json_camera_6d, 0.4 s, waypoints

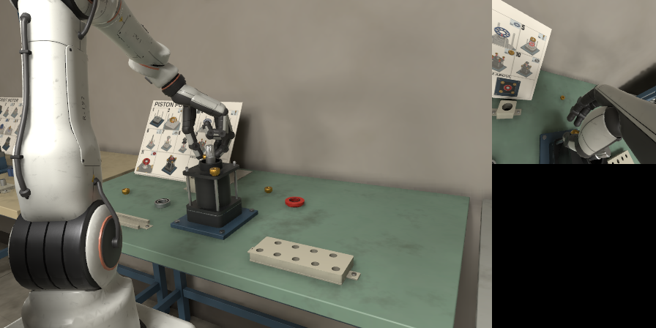R -105 -35 1066, 5 96 27, 91 -15 37, 26, tips 24 44 176, 33 91 178, 9 90 178, -14 57 94, -31 55 84. Base. Camera 432, -5 -96 -28
{"arm": {"position": [-0.105, -0.035, 1.066], "rotation": [-0.400, -0.230, 0.887, 0.915, -0.155, 0.373], "gripper": 0.026, "thumb": [0.024, 0.044, 0.176], "index": [0.033, 0.091, 0.178], "middle": [0.009, 0.090, 0.178], "ring": [-0.014, 0.057, 0.094], "little": [-0.031, 0.055, 0.084]}, "base": [0.000, 0.000, 0.000]}

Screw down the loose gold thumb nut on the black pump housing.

{"arm": {"position": [-0.126, -0.028, 1.048], "rotation": [-0.400, -0.232, 0.887, 0.915, -0.154, 0.373], "gripper": 0.027, "thumb": [0.022, 0.042, 0.177], "index": [0.033, 0.091, 0.178], "middle": [0.008, 0.090, 0.178], "ring": [-0.014, 0.057, 0.093], "little": [-0.030, 0.056, 0.084]}, "base": [0.000, 0.000, 0.000]}
